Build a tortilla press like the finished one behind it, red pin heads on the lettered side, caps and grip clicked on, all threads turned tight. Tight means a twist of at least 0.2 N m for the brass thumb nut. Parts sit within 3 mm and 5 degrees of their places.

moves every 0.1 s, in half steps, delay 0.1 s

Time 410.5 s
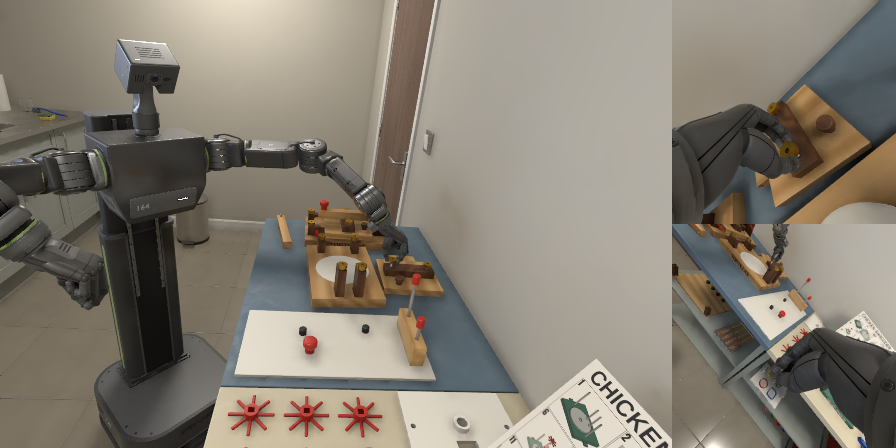C524 R409600374500600500595500531000t512536603i520542605m505543605r491535551l482534546e324570400 L555636496499600502400500495018t513477604i520447605m505446605r491464547l482464543e487578555

L497504503
L497504503
L496504502
L497504500
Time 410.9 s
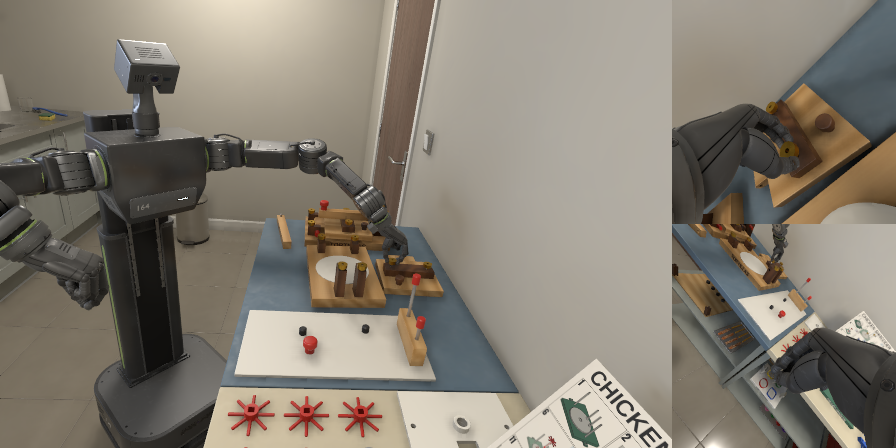C524 R409600374500600500595500531000t512536603i520542605m505543605r491535551l482534546e324570400 L555637496499600502400500495018t513477604i520447605m505446605r491464547l482464543e487578555

L497504500
L499504502
L499504502t499489497i499504499m500507497r500499500
Lt499492498i500502499m500506497
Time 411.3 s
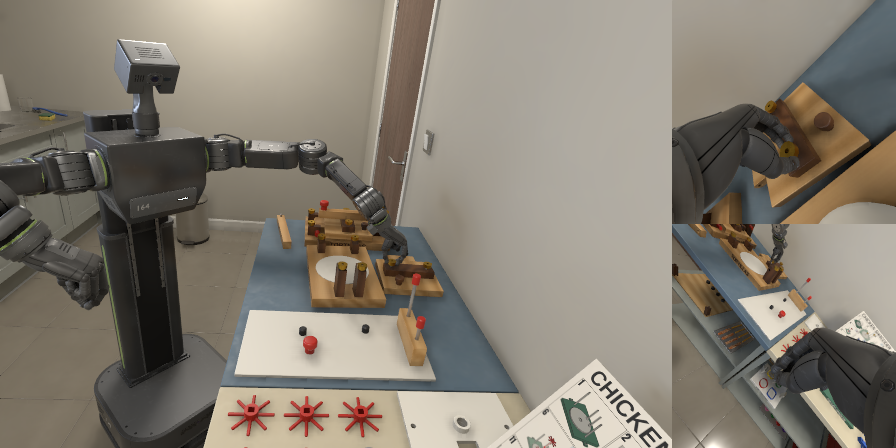C524 R409600374500600500595500531000t512536603i520542605m505543605r491535551l482534546e324570400 L555638496499600502400500495018t513477604i520447605m505446605r491464547l482464543e487579555

hold
Lm500506498
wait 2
L499500502500514500500
L499500502500528500500
L496500502500548500500
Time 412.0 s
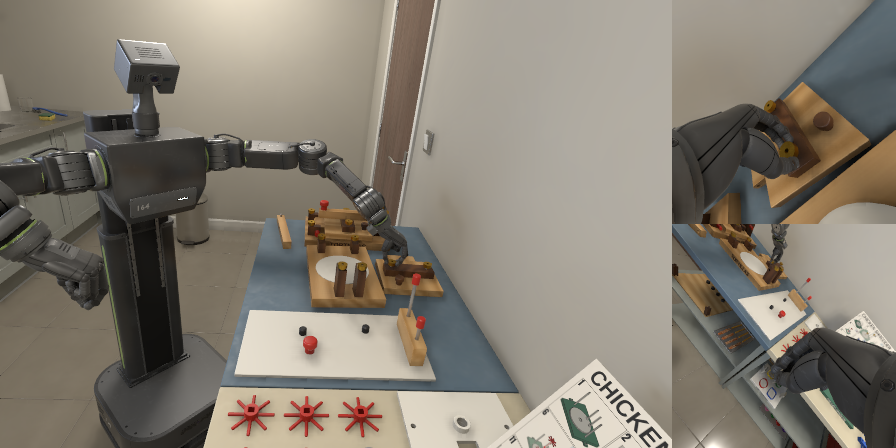C524 R409600374500600500595500531000t512536603i520542605m505543605r491535551l482534546e324570400 L555638496499600502400500497018t512477604i520447604m505446605r491464547l482464543e487579555

L496500502500560500500
L496500502500570500500
L497498503498576499500t500490498i499503500e499508530
L496498502498580499500t500489497i499504499m500507497
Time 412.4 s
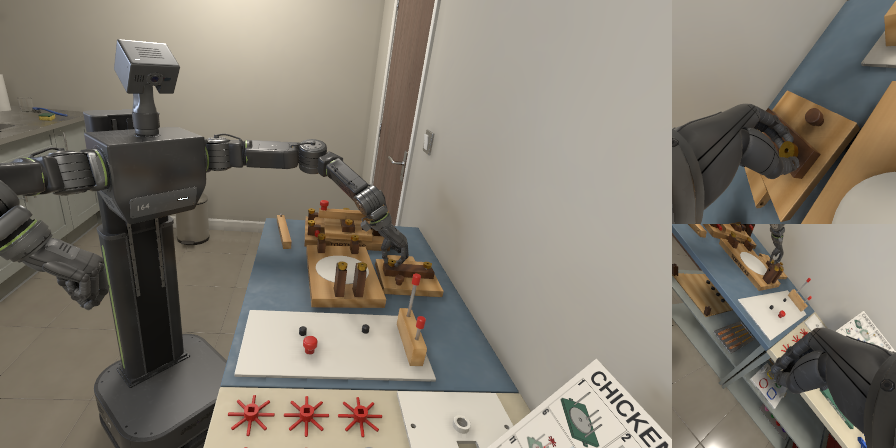C524 R409600374500600500595500531000t512536603i520542605m505543605r491535551l482534546e324570400 L555638496500600503404499527018t512477604i520447604m505446605r491464547l482464543e487580561

L497500503498580499500t501487497i499505499m500508497
L497500503498580499500
L497498503500580500500t500488497
L497500503500580500500
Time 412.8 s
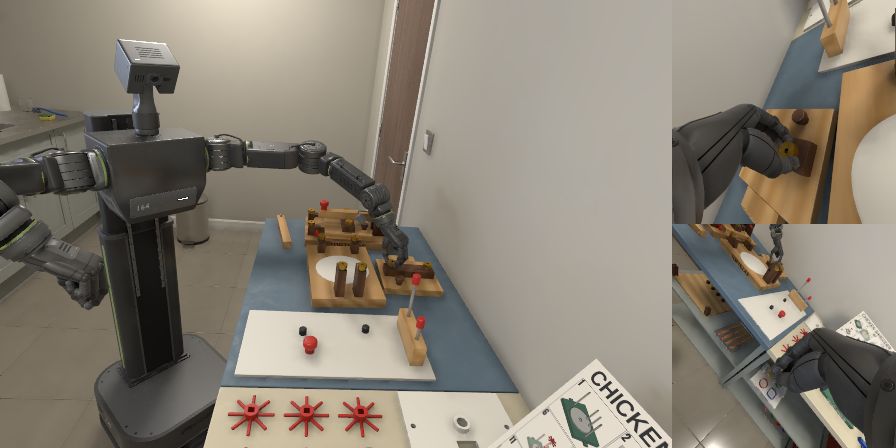C524 R409600374500600500595500531000t512536603i520542605m505543605r491535551l482534546e324570400 L555638496501600502425499566018t513477604i520447605m505446605r491464547l482464543e486582565

L497500503500580500500
L497500503498580499500
L497500503498576499500
L497500503498556499500
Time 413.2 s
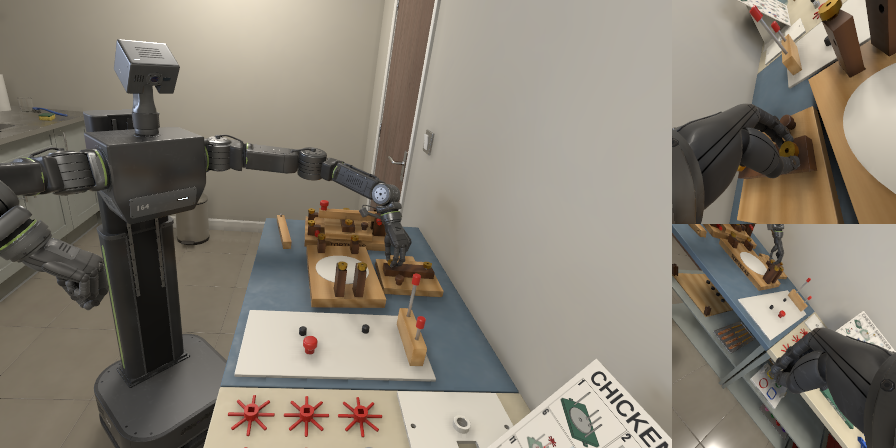C524 R409600374500600500595500531000t512536603i520542605m505543605r491535551l482534546e324570400 L555638496501600502461499592018t513477604i520447605m505446605r491464547l482464543e487587560

hold
hold
hold
Lt498492498i500502499m500506498
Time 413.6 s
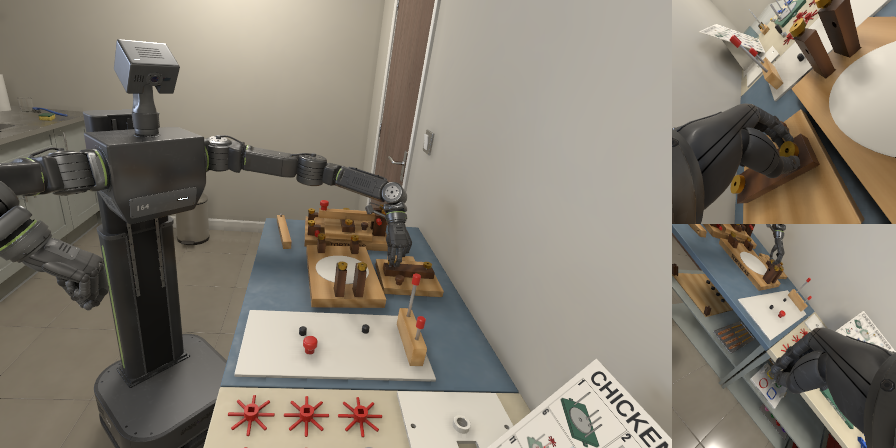C524 R409600374500600500595500531000t512536603i520542605m505543605r491535551l482534546e324570400 L555638497502600500484500599018t513477604i520447605m505446605r491464547l482464543e487589553

hold
Lt499496499i500501500m500503499
Lt500499500i500501500m500501500
Lt500501500i500499500m500499500
Lt500501500i500498500m500498500
L499488502t500502500i500498500m500498500
L500468500500502497500t500503500i500497500m500497500
L507458501501504486500t500508500i500491500m500492500r500502502l500502502
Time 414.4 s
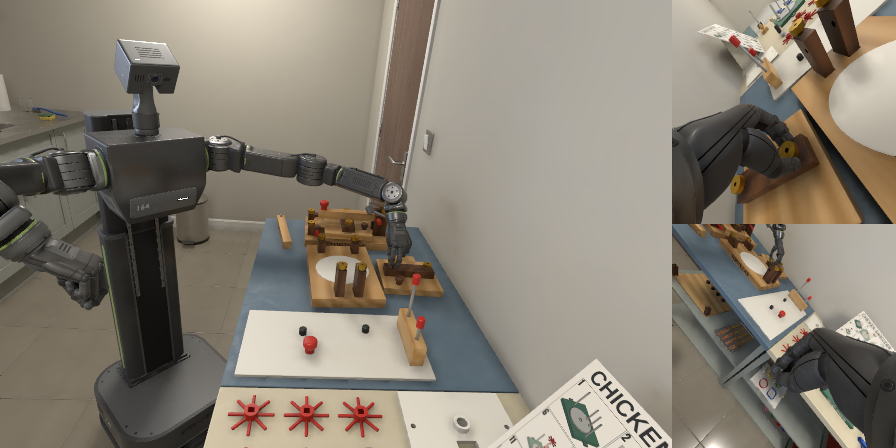C524 R409600374500600500595500531000t512536603i520542605m505543605r491535551l482534546e324570400 L555638497502600501485500599022t513479605i520445605m505444605r491464547l482464543e487589553

L516468503503506468500t499512500i500486500m500487500r500501502l500501502
L526484503505508453500t499516500i500483500m500483500r500502505l501502504e497490544
L535494505506510443500t500513500i500486500m500486500r500500504l500501502e496494546
L537498505505512440500r500500503e496498540
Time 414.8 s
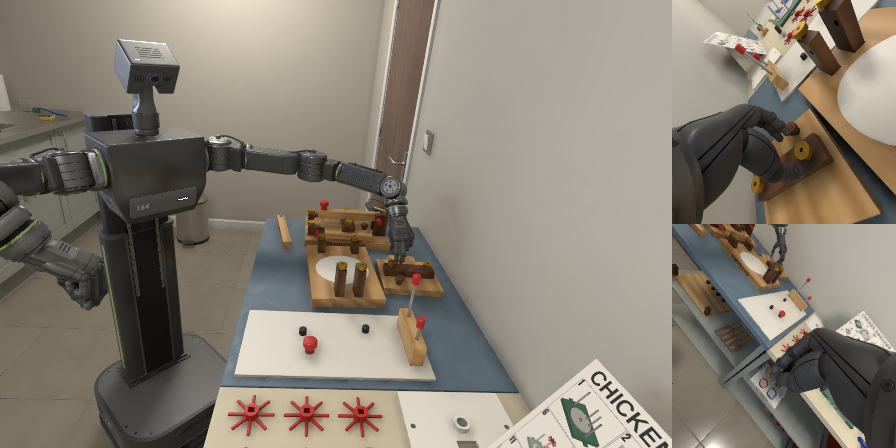C524 R409600374500600500595500531000t512536603i520542605m505543605r491535551l482534546e324570400 L558633497516599502487500599048t513491605i520431605m505431605r491465550l482466545e487587557

L536500504506510443500r500500502l500500501
L530506501504510451500
L523516503503508461500r500500502l501500501
L516524503502506473500l501500501
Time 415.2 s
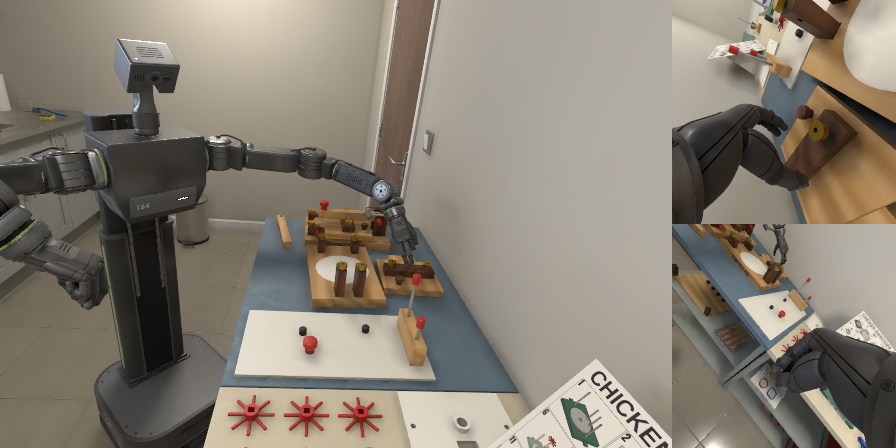C524 R409600374500600500595500531000t512536603i520542605m505543605r491535551l482534546e324570400 L566633497547588503493501600064t513499605i520423605m505422605r491466553l482467547e486586563

L510528503501502483500l500500501
L503524503l500500501
Lr500501501l500500501
Ll500500501
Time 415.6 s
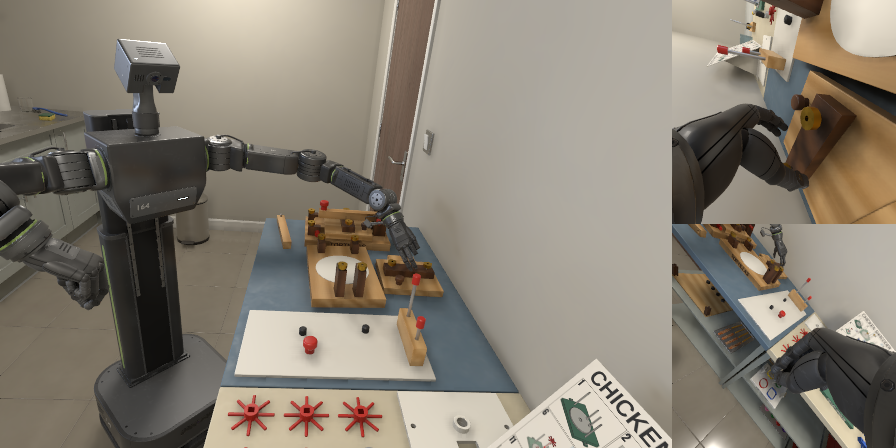C524 R409600374500600500595500531000t512536603i520542605m505543605r491535551l482534546e324570400 L569637497557582502496500600064t513499605i520423605m505422605r491466555l482467548e486589564

hold
hold
L497512500t500498500i500504500m500503500l501500501
L497526500t500496500i500506500m500505500
L497532500i500506500m500505500
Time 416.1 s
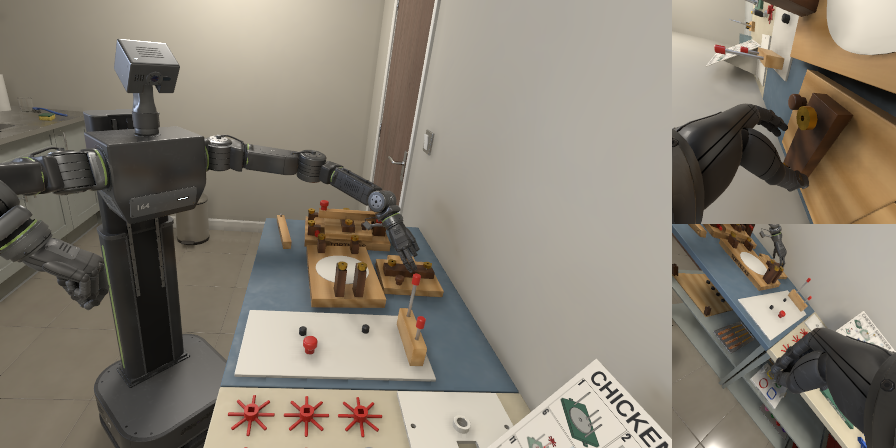C524 R409600374500600500595500531000t512536603i520542605m505543605r491535551l482534546e324570400 L568638497558582502496500600063t513499605i520423605m505423605r491466556l482467550e486590564

L499528502t499496500i500506500m500505500
L497518503t499496500i500506500m500505500
Li500506500m500505500
Lt500497500i500505500m500505500
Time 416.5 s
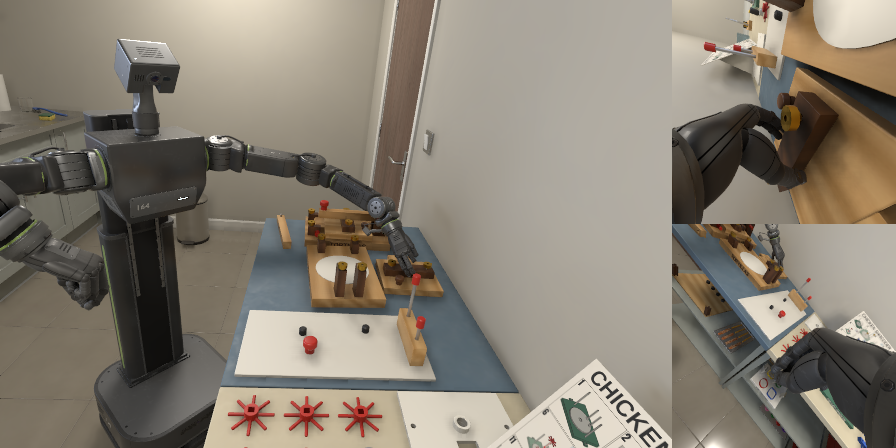C524 R409600374500600500595500531000t512536603i520542605m505543605r491535551l482534546e324570400 L569643497557582502496500600051t513494605i520432605m505429605r491466556l482467550e486592563

Lt500496500i499500500m500505500
Li500498500m500505500
Lt500496500m500505500
Lt500496500i500499500m500500499
